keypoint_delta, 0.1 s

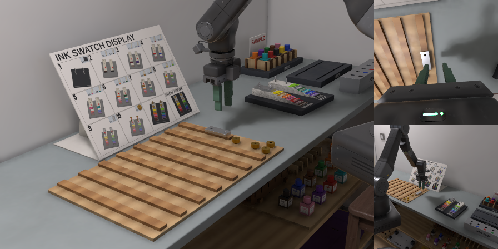R 81 476 1326, 1 100 1, 64 -1 76, 35. Base. Camera 566, -2 37 93, 100 4 0

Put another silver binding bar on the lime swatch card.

R486518476499499496499500497 B500500500
